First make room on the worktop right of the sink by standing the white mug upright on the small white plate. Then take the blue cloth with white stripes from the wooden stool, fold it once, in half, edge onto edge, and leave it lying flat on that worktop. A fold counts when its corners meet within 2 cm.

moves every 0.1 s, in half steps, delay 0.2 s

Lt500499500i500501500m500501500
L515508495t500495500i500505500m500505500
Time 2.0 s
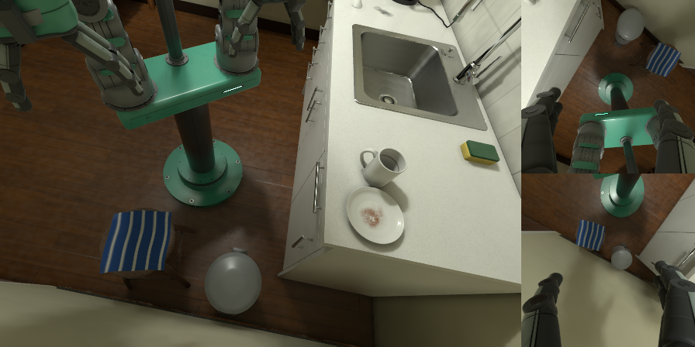C561 R444568317500600500593500538126t500425646i512574647m488574647e417498374 L515575368500600500407500462126t500575645i512426647m488426647e499500429

L537518485497498499500
L566532475496496497500i500503500m500503500
L589540468495496496500t500492503i500506502m500506502
L603546461494496496500t500499500i500501500m500501500
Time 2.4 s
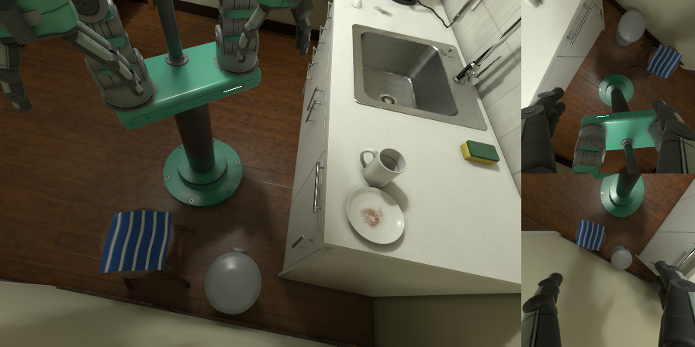C561 R444568317500600500593500538126t500425646i512574647m488574647e417498374 L524580364501600498408500461122t500570646i512431647m488431647e504501426

L608548461494496496500t500494501i500505501m500505501
L608548461494496496500t500489502i500509502m500509502
L608550461493496495500t500502499i500498499m500498499
L608548461493496495500
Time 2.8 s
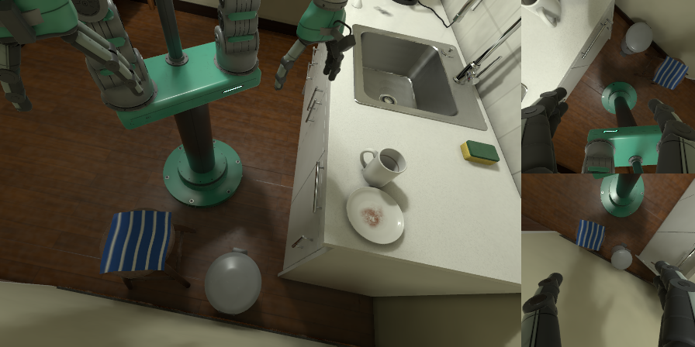C561 R444568317500600500593500538126t500425646i512574647m488574647e417498374 L546590357502600495409500458107t500561648i512438648m488438648e518506417

L607548459491496496500i500494498m500494498
L608552461493496495500
L606550462493496495500
L608548461493494495500
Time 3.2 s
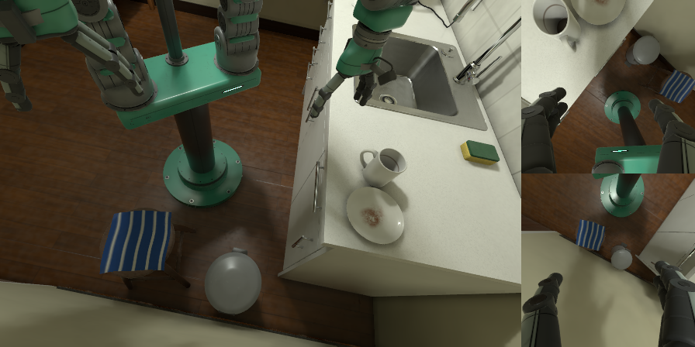C561 R444568317500600500593500538126t500425646i512574647m488574647e417498374 L568600349505600491410500456119t500569646i512432647m488432647e533513409

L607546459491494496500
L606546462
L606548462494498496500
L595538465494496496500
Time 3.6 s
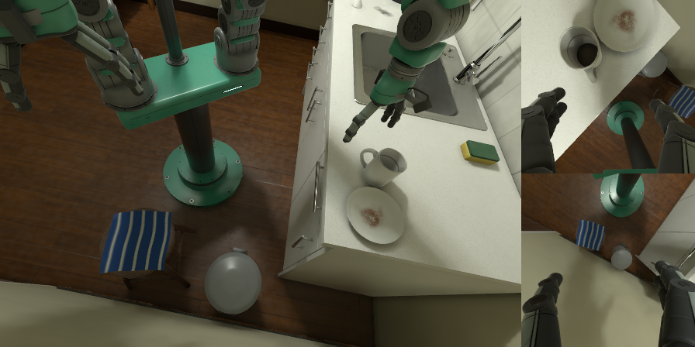C561 R444568317500600500593500538126t500425646i512574647m488574647e417498374 L588608342506599488412500453120t500569646i512432647m488432647e549523400

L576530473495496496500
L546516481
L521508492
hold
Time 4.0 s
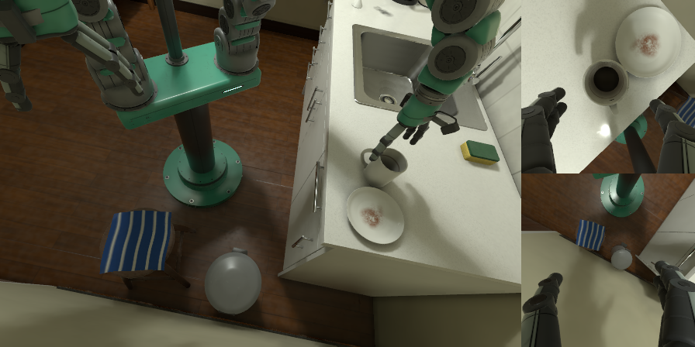C561 R444568317500600500593500538126t500425646i512574647m488574647e417498374 L604615336508599486413500451120t500569646i512432647m488432647e560532394

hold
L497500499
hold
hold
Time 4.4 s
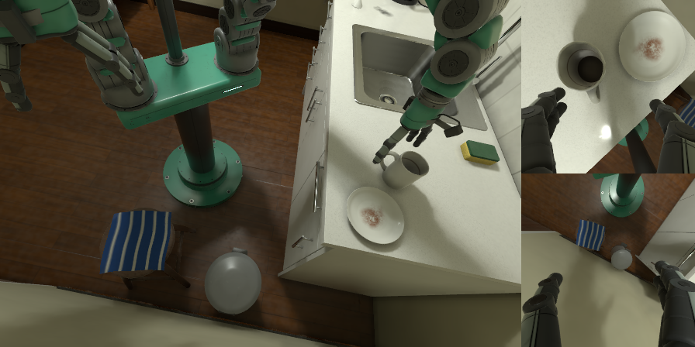C561 R444568317500600500593500538126t500425646i512574647m488574647e417498374 L604615336509599485413500451120t500569646i512432647m488432647e560532394

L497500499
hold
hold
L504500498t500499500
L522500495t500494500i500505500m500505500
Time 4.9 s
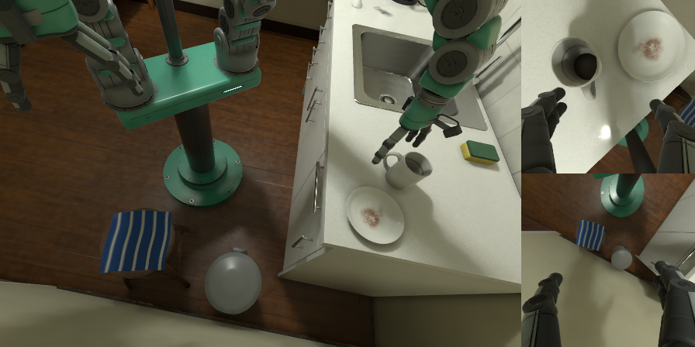C561 R444568317500600500593500538126t500425646i512574647m488574647e417498374 L604615336509599485413500451120t500569646i512432647m488432647e559532394

L541500493500502500500
L555500490i500505500m500505500
L561502487500502500500t500498500i500504500m500504500
L560512485500502500500
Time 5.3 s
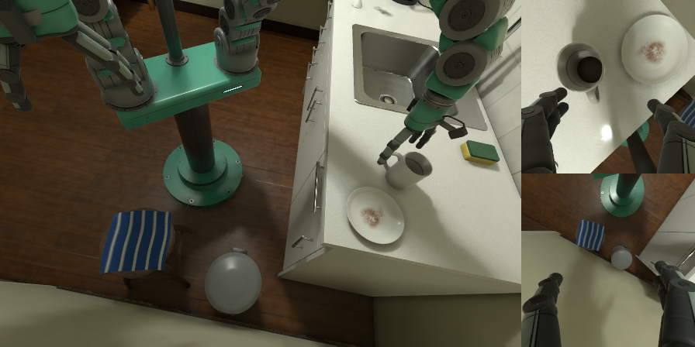C561 R444568318500600500593500538126t500425646i512574647m488574647e417498374 L609615335508599485412500452110t500564646i512437647m488437647e564535392

L553522489t500502500i500501500m500501500
L536542491499502498500t500495501i500505501m500505501
L517554494t500499500i500501500m500501500
L505556493t500496500i500503500m500503500
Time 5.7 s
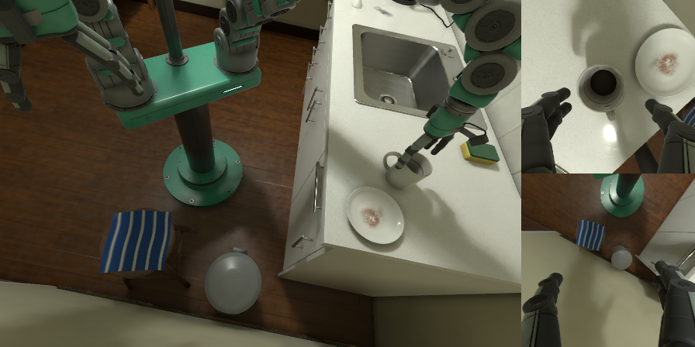C561 R444568317500600500593500538126t500425646i512574647m488574647e417498374 L622619332508599485412500453106t500563646i512440647m488440647e572544387

L504552494t500501499i500498499m500498499
L502542495
L502532495
L501518497i500499500m500499500
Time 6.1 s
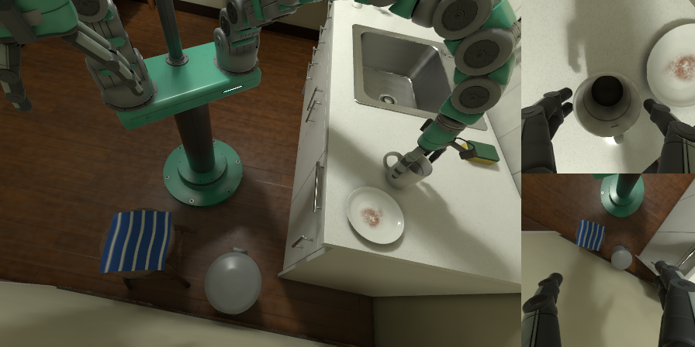C561 R444568317500600500593500538126t500425646i512574647m488574647e417498374 L623630331508599485411500454103t500561646i512441647m488441647e574549385

hold
hold
hold
hold
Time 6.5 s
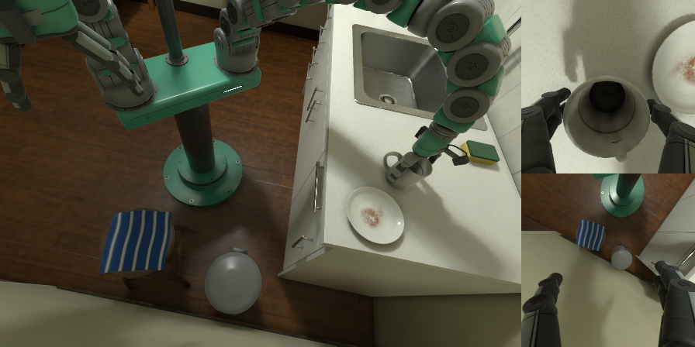C561 R444568317500600500593500538126t500425646i512574647m488574647e417498374 L623632330508598485411500454105t500561645i512440646m488440646e574550385

hold
hold
L501500502
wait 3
Lt500496500i500503500m500503500
Lt500491500i500509500m500509500
Lt500488500i500512500m500512500
Li500512500m500512500
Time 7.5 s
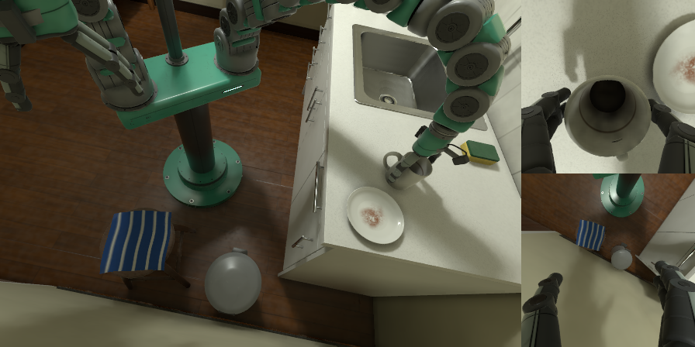C561 R444568317500600500593500538126t500425646i512574647m488574647e417498374 L623632330508598485411500454095t500556645i512445646m488445646e574550385

Lt500494500i500512500m500512500
Lt500496500i500512500m500512500
Lt500495500i500511500m500511500
Lt500493500i500499500m500500501
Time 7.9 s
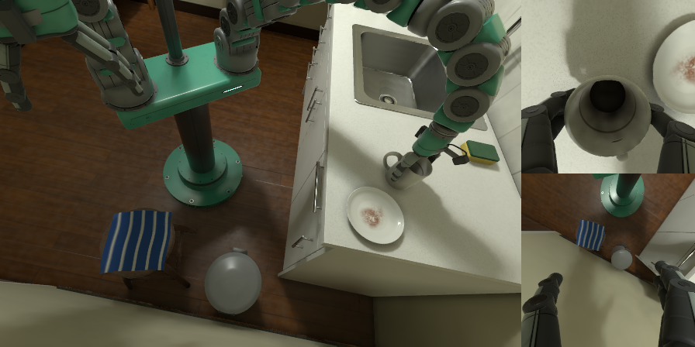C561 R444568317500600500593500538126t500425646i512574647m488574647e417498374 L623632330508598485411500453075t500549645i512456646m488456646e574549385

Lt500499500i500503500m500502500
Lt500488500i500510499m500510499
Lt500479498i500521497m500520497
Lt500475497i500522497m500521497
Lt500472496i500524496m500524496
Lt500472495
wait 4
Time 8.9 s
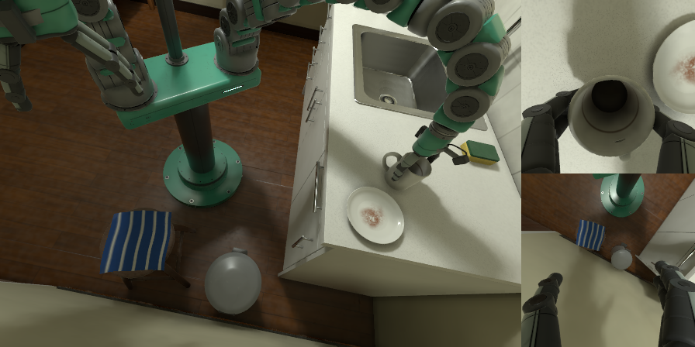C561 R444568317500600500593500538126t500425646i512574647m488574647e417498374 L623632330508599485411500453069t500547645i512460647m488461647e574550385

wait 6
L500480500
L498456496
L488434486
L477426473
L467444465
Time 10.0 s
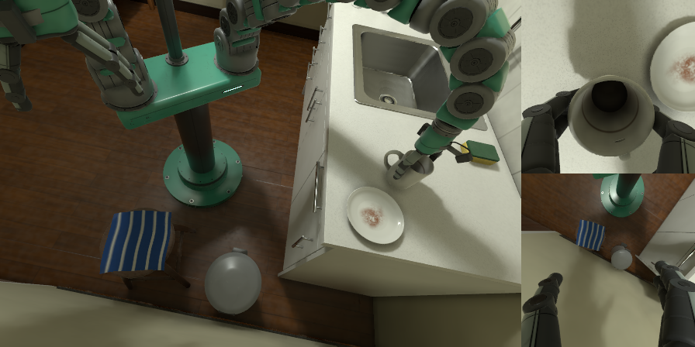C561 R444568317500600500593500538126t500425646i512574647m488574647e417498374 L622625329508598485411500453069t500547645i512460647m488461647e573547385

L467470465
L477490478
hold
hold
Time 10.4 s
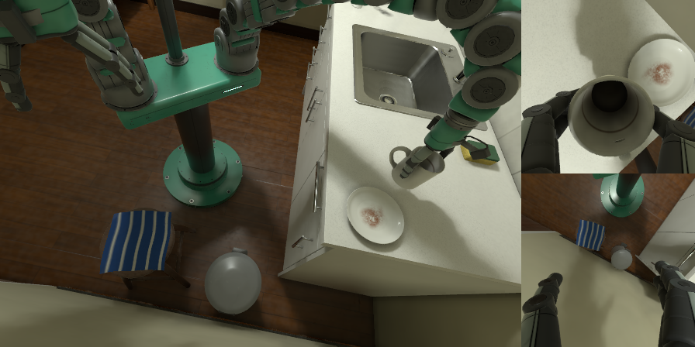C561 R444568317500600500593500538126t500425646i512574647m488574647e417498374 L616617323509598485411501454069t500547645i512460647m488461647e568545381

L500498500
L498498496
L486500485
L470502472
L456502457
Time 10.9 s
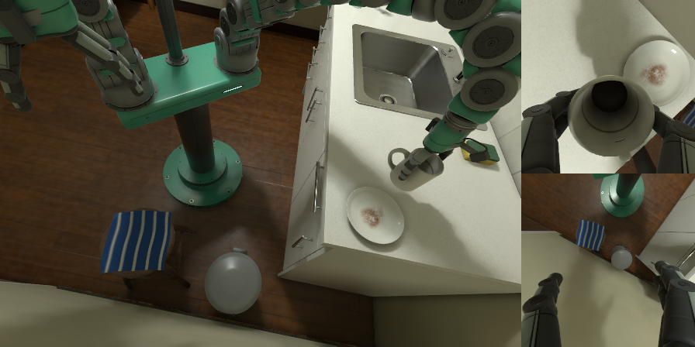C561 R444568317500600500593500538126t500425646i512574647m488574647e417498374 L616617323508598485411500453069t500547645i512460647m488461647e568546380

L450504449
L447504444
L448506446
L450514447498500501500
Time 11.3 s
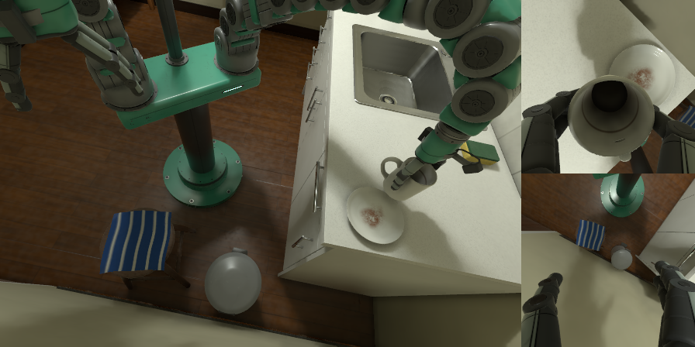C561 R444568317500600500593500538126t500425646i512574647m488574647e417498374 L606619313508599485411501454069t500547645i512460647m488461647e562548373

L452524450
L468536467
L482542482
L495536496
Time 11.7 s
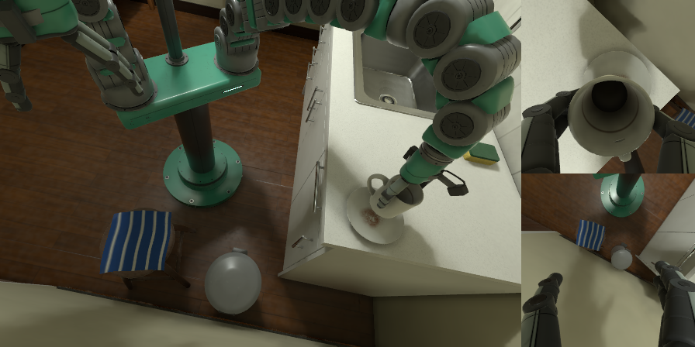C561 R444568317500600500593500538126t500425646i512574647m488574647e417498374 L597622303508598485411500454069t500547645i512460647m488461647e557552366

L497524499
L500518500
L500516500
hold
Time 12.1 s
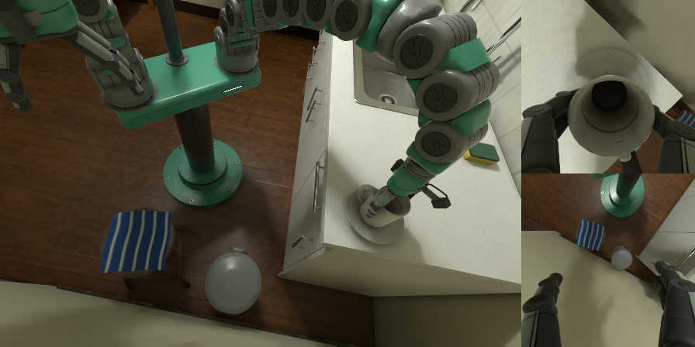C561 R444568317500600500593500538126t500425646i512574647m488574647e417498374 L595629302508598485411500454069t500547645i512460647m488461647e556554366

hold
L501504502t500479497i500518497m500517497
Lt500493500i500506500m500506500
Lt500501500i500499500m500499500
Lt500501500i500498500m500498500
Lt500501500i500498500m500498500
Lt500501500i500498500m500498500
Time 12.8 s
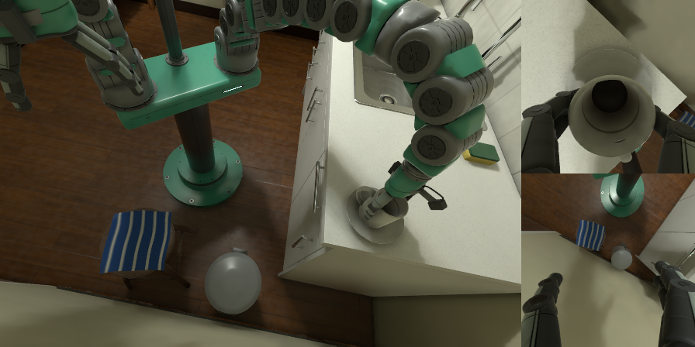C561 R444568317500600500593500538126t500425646i512574647m488574647e417498374 L596631302508598484411500454073t500549645i512459647m488459647e557554366

Lt500505500i500493500m500493500
Lt500512500i500487500m500486500
Lt500515500i500483500m500482500
Lt500510500
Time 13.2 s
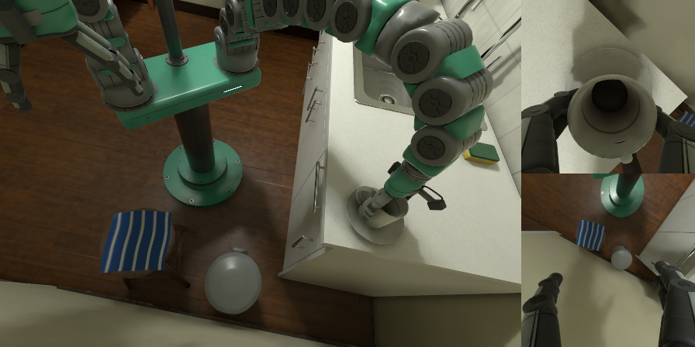C561 R444568317500600500593500538126t500425646i512574647m488574647e417498374 L596631302508598485411500454084t500554645i512453647m488453647e557554366

Lt500502500
hold
hold
hold
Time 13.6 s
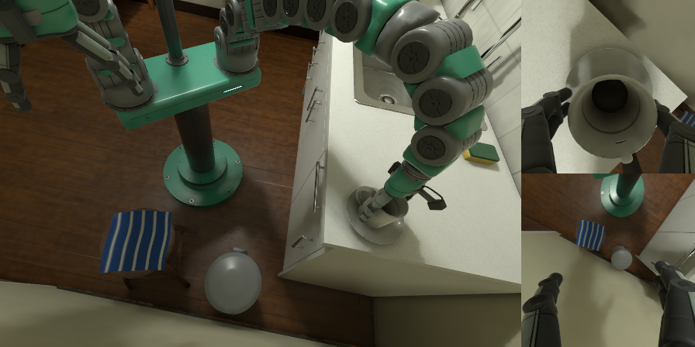C561 R444568317500600500593500538126t500425646i512574647m488574647e417498374 L596631302508598485411500454104t500561645i512440647m488440647e557554366

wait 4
L498498501
L498484501
L497466504
L496448506
L497436508
L497428508
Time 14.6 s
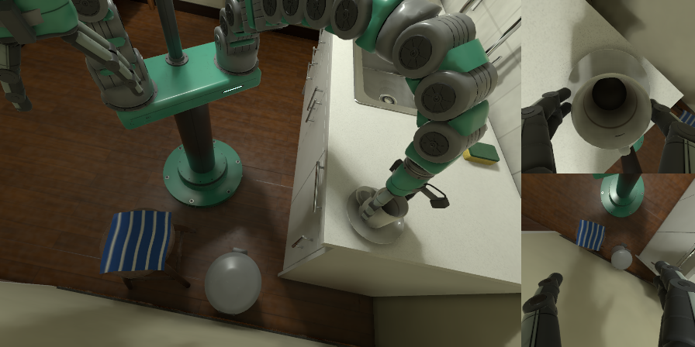C561 R444568317500600500593500538126t500425646i512574647m488574647e417498374 L595625302508598484411500454104t500561645i512440647m488440647e556551367

L496428509
L496428506
L495432507
L498440505
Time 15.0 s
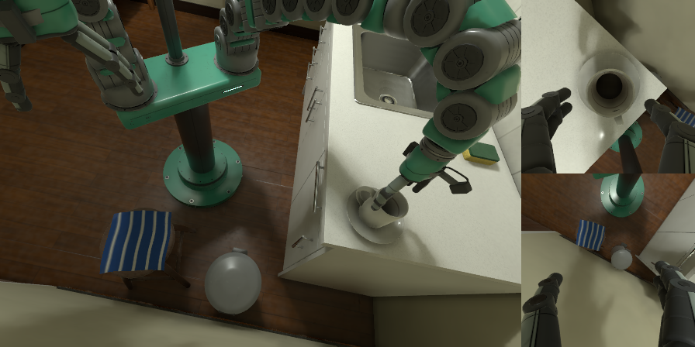C561 R444568317500600500593500538126t500425646i512574647m488574647e417498374 L594610304508598484411500454104t500561645i512440647m488440647e555546368

L497456504
L499476503
hold
hold
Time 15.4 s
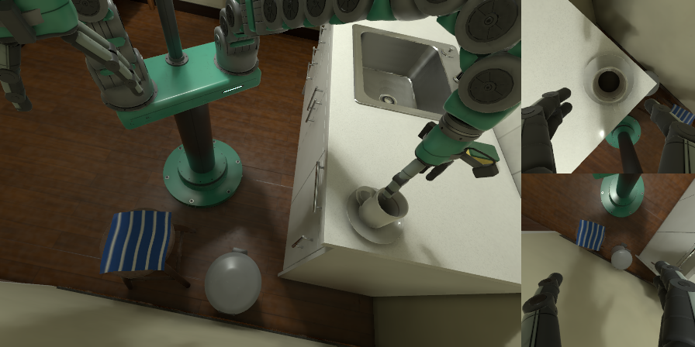C561 R444568318500600500593500538126t500425646i512574647m488574647e417498374 L594600305508598484411500454104t500561645i512440647m488440647e555547367

hold
hold
L500500500
R493514499500504500500t500505500i500495500m500495500 L486502503502506499500t500494500i500505500m500505500
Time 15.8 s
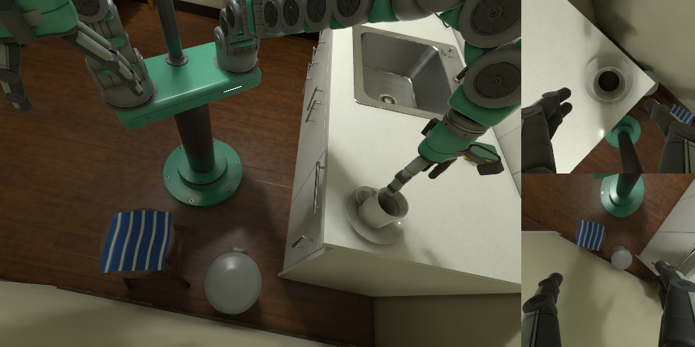C561 R444568317500600500593500538126t500425646i512574647m488574647e417498374 L594600305508598484411500454104t500561645i512440647m488440647e555548367

R479538497500510500500t500511500i500489500m500489500 L462504508504518498500t500488500i500511500m500510500
R462564495500518500500t500512500i500489500m500489500 L434508516508534498500t500488500i500512500m500511500
R451584491499524498500t500510499i500489499m500489499 L414508521510546497500i500512500m500511500
R445598490500528500500t500507500i500489500m500489500 L398514525513552498500t500495500i500512500m500511500
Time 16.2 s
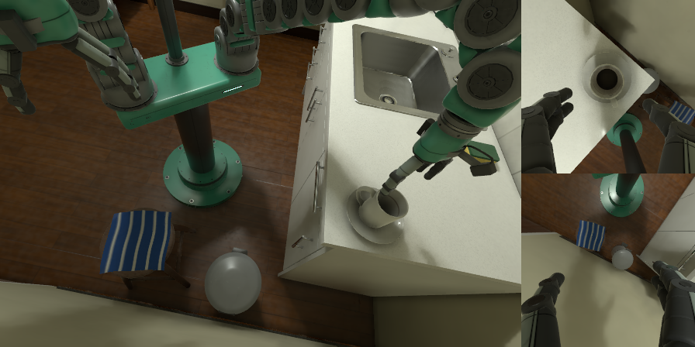C561 R441573317500600500594500533116t500432646i512566647m488566647e414499374 L589601306507599486408501461091t500554646i512446647m488446647e550541370

R438606489498530501500t500506500i500489500m500489500 L386514527511558499500i500512500m500511500
R434612489497532499500t500505500i500488500m500488500 L380520529512562501500t500495500i500512500m500512500
R433616492497532499500t500506500i500489500m500489500 L377528527512564501500t500493500i500511500m500512500
R433616492497532499500t500507500i500489500m500489500e478538475 L376536530512564501500t500491500i500505500m500505500
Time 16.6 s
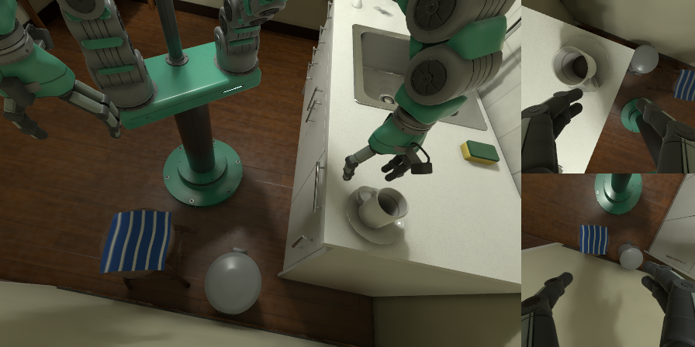C561 R427597314500600500599500510092t500443646i512551647m488551647e408506371 L564605312504600492400505505069t500547646i512462647m488460647e536531375

R434614489497532499500t500508500i500488500m500488500 L379550528510562502500t500491500i500505500m500505500
R432614490497532499500t500509500i500488500m500488500 L384556528506560504500t500497500i500501500m500501500
R432618490498534501500t500509500i500489500m500489500 L389564525505558504500t500493499i500508499m500508499
R431618488497534499500t500509500i500495500m500495500 L394574525504556503500t500497500i500501500m500503500
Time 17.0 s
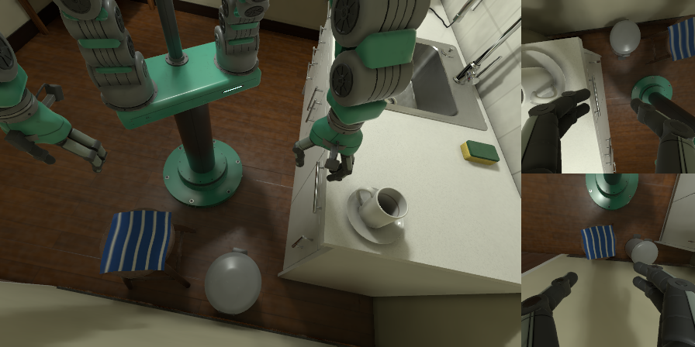C561 R415618313501600500600499490073t500450646i512540647m488540647e403515364 L541613317502600497410503544054t500538646i512468647m488466647e520528378

R432618490497532499500t500509500i500496500m500496500 L398584525504552503500t500495500
R434614489497532499500t500510500 L403588525501550502500t500495499i500502499m500503499
R432618490497532499500t500503499i500496499m500496499 L407594520499548503500t500498500i500498500m500499500e456530493
R433620492495532498500t500501500i500499500m500499500 L413596522498548501500t500499500i500499500
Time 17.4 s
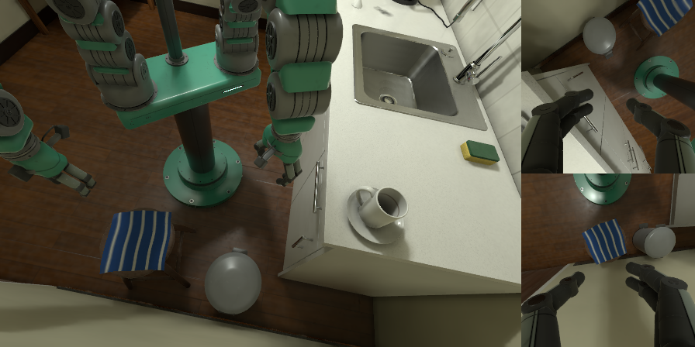C561 R400645310502600499594498465053t500462646i512532647m488532647e396526351 L517632323500600499437501578045t500533645i512471647m488470647e507532378

R434618493492530497500t500504500 L413598522498546501500
R434618498491530496500t500510499i500494499m500494499 L413598522498546501500
R435620504490528494500t500501500i500499500m500499500 L413600522497546504500
R437622508489526492500t500501500i500501500m500501500 L413600519496544505500
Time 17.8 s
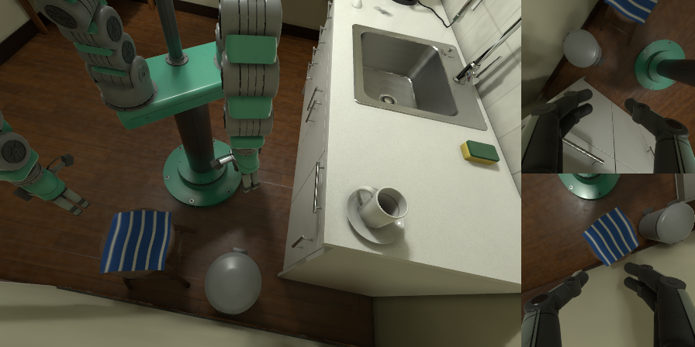C561 R387670309504600495583493445046t500467646i512530647m488530647e384542338 L499652327499600499467501594045t500532645i512470646m488470647e497540375

R439622508486524489500 L416600520493542504500
R441622512482524487500t500501500i500502500m500502500 L417600522491542505500
R446622521478522484500 L419600521488542506500
R454616528478518484500 L424598523488538508500
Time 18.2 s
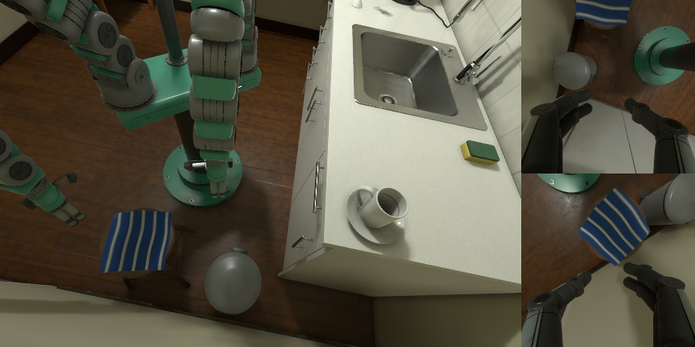C561 R374695310511598485571482432045t500468645i512530647m488530647e360565332 L481673331496600495498505600045t500532645i512470646m488470647e487552371

R463610537478516484500 L430592518486536507500
R472604541481514485500e366648584 L437588517484532508500
R479596547481512485500e379648602 L441586517482528509500
R486592552481510485500 L444582513482526509500
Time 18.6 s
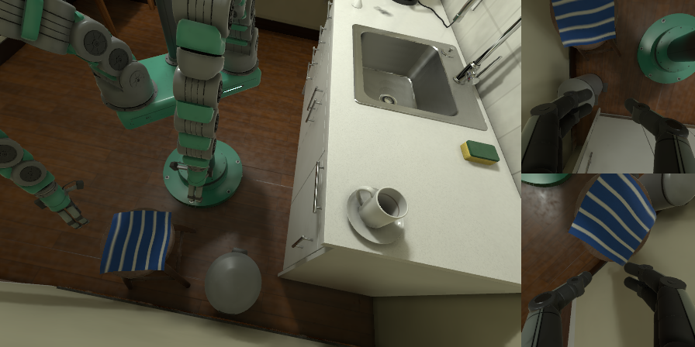C561 R367715316519594472561466428045t500468645i512530646m488530646e331594344 L467690334490599489521513597045t500532645i512470646m488470647e482566366

R492588556481508485500 L446580512480526510500
R499584559484506486500 L446584514479524508500
R503582563484506486500 L447590516478524509500
R505576563485506488500 L446596512476524510500
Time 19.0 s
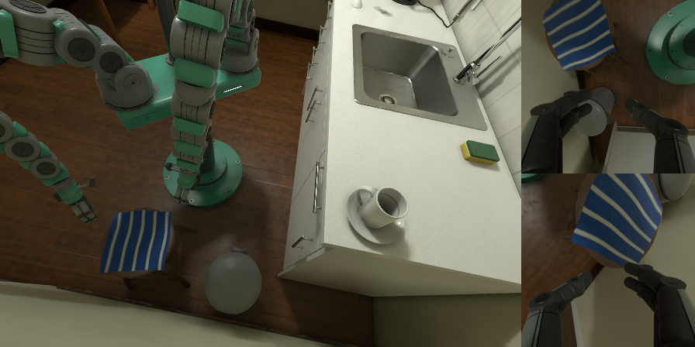C561 R365734326527587459551450430045t500468645i512530646m488530646e312624369 L455707337481596480538526589045t500532645i512470646m488470647e479582363

R506562555487506488500 L444606513472522512500
R507544541492502493500 L443614516469522514500
R504522521498500496500 L450612516469520514500
L455602514473516514500
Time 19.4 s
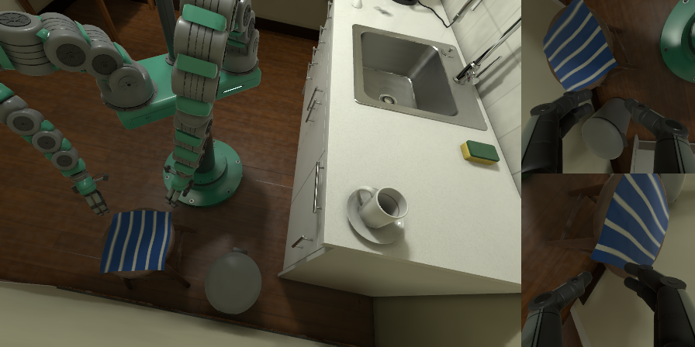C561 R367749338533579448543439434045t500468645i512530646m488530646e310646398 L441731340470589466551545573045t500532645i512470646m488470647e474607359

R497500499 L465584511477512512500
R497500499500500500500 L477564507482506509500
L490534503489502505500
R500500500
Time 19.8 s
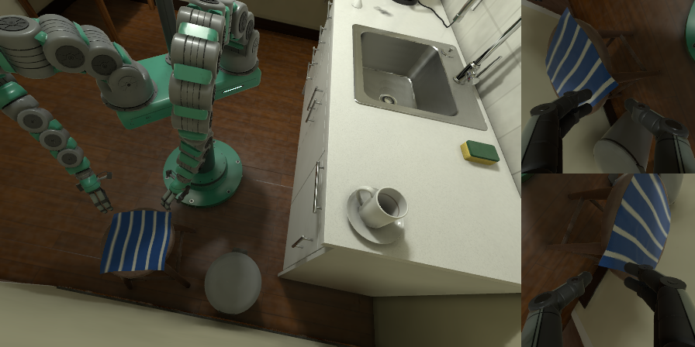C561 R367750339534579449543438434045t500468645i512530646m488530646e311646399 L433749343460580456553560560045t500532645i512470646m488470647e469631360

hold
hold
hold
hold
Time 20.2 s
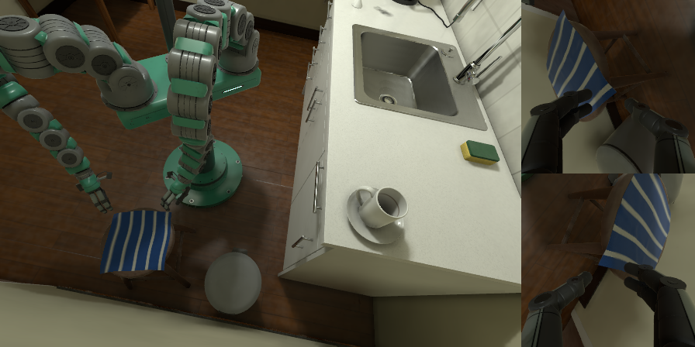C561 R367750339534579448543438434045t500468645i512530646m488530646e311646399 L433750342459579454553561559045t500532645i512470646m488470647e468633360

L501500497
hold
L501500497
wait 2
R504518491e507512478 L495518491
R511536481e511522452 L489536483
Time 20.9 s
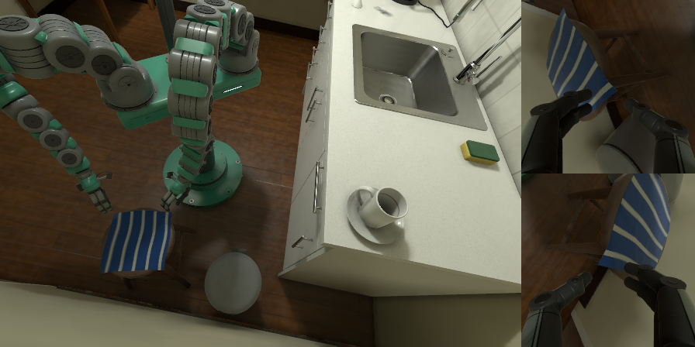C561 R367750339534579448543438434045t500468645i512530646m488530646e311646399 L433750342459579454553561559045t500532645i512470646m488470647e469633360

R515546477e507528422 L484546477
R520544474e506528407 L481544476
R519534470 L478532471
R519522470 L475520472
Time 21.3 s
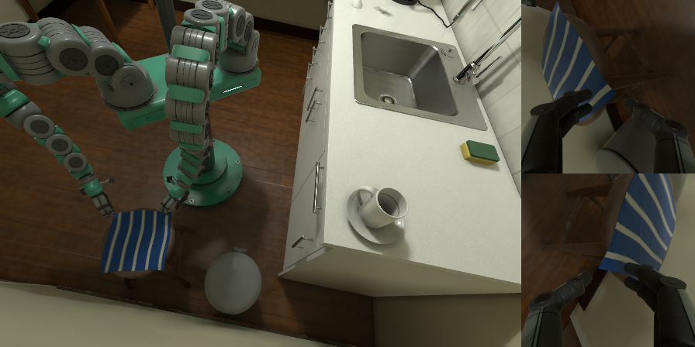C561 R370758335534579448543438434045t500468645i512530646m488530646e312651385 L430758337459579455553561559045t500532645i512470646m488470647e464641359

R517512471 L477512478
R518508478 L481506480
R512504487 L488502486
hold
